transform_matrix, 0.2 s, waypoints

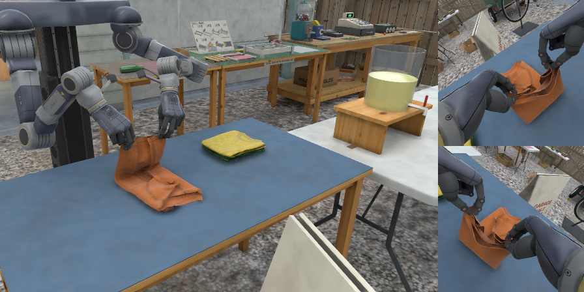R 499 -64 155, -12 25 -96, 96 26 -6, 0, tips 17 43 122, 23 55 125, 4 53 123, -10 43 56, -22 42 51. L 499 74 154, -12 -25 -96, -97 25 6, 0, tips 16 -45 121, 24 -57 125, 6 -56 124, -10 -43 56, -22 -42 51. Base. Camera 1480 -600 639, -66 63 -41, 68 73 3
right matrix: -0.234 0.964 -0.123 0.499 0.934 0.258 0.247 -0.064 0.270 -0.057 -0.961 0.155; gripper: 0.000; thumb: 0.017 0.043 0.122; index: 0.023 0.055 0.125; middle: 0.004 0.053 0.123; ring: -0.010 0.043 0.056; little: -0.022 0.042 0.051
left matrix: -0.228 -0.966 -0.123 0.499 -0.936 0.252 -0.248 0.074 0.270 0.059 -0.961 0.154; gripper: 0.000; thumb: 0.016 -0.045 0.121; index: 0.024 -0.057 0.125; middle: 0.006 -0.056 0.124; ring: -0.010 -0.043 0.056; little: -0.022 -0.042 0.051
base: 0.000 0.000 0.000

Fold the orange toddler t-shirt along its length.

right matrix: -0.204 0.970 -0.136 0.525 0.938 0.233 0.256 -0.063 0.280 -0.076 -0.957 0.153; thumb: 0.019 0.066 0.111; index: 0.021 0.041 0.119; middle: 0.005 0.043 0.118; ring: -0.011 0.043 0.056; little: -0.021 0.041 0.051
left matrix: -0.200 -0.970 -0.140 0.525 -0.939 0.231 -0.255 0.074 0.280 0.081 -0.957 0.152; thumb: 0.018 -0.065 0.111; index: 0.021 -0.043 0.119; middle: 0.005 -0.044 0.118; ring: -0.010 -0.044 0.056; little: -0.021 -0.041 0.052
